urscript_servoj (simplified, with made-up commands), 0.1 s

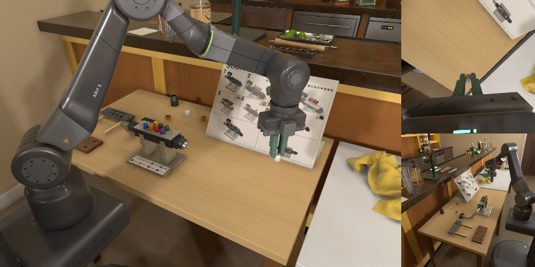R joints 44 44 68 0 67 -89, 434 -449 944, 0 0 -100, 71 -71 0, 13. Torso joints 428. Base. Camera -220 -609 1416, 72 44 -54, 51 -86 -2
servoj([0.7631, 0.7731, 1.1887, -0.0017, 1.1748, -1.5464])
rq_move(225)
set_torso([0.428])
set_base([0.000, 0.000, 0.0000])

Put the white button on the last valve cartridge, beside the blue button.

servoj([0.7001, 0.6843, 1.2960, 0.0010, 1.1611, -1.4842])
rq_move(254)
set_base([0.000, 0.000, 0.0001])
